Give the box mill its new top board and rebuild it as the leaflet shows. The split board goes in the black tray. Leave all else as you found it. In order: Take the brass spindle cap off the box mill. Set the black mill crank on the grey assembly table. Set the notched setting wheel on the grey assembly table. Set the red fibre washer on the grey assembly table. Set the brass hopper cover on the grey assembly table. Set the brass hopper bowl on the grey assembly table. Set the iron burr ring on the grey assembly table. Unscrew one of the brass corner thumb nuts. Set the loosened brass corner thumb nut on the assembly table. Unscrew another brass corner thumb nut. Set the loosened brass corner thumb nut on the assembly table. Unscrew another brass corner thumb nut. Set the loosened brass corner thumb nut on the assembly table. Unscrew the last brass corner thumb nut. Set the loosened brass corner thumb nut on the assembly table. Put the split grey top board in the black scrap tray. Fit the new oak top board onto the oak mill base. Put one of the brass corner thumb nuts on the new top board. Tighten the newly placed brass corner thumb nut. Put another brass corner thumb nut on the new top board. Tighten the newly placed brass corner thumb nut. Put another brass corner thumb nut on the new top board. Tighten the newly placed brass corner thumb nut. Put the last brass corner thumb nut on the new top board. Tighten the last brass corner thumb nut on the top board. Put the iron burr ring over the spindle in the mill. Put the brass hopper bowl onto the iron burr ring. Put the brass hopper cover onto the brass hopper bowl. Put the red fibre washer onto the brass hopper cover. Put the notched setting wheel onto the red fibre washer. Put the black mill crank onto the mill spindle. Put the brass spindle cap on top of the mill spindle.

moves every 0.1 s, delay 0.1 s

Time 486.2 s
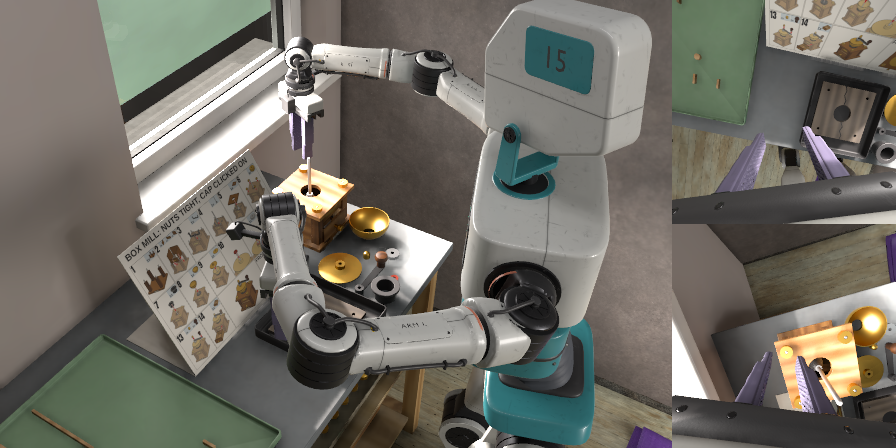C540 R485762627500600499563500422038e559701613 L482760481500600500519500598061e501690408

R502448498501454500540
R508461489500449500540e506480500
R515477478500446500540
R521498468501448500532
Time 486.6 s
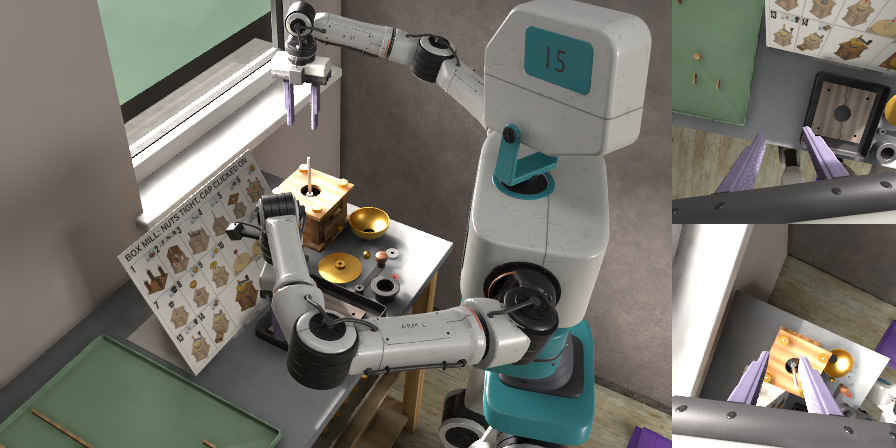C540 R487742624500600500598500483059e558692612 L482760481500600500519500598061e501690408

R524515460500452500500
R525525457500456499500
R525528457500459499500
R525530457499461499500
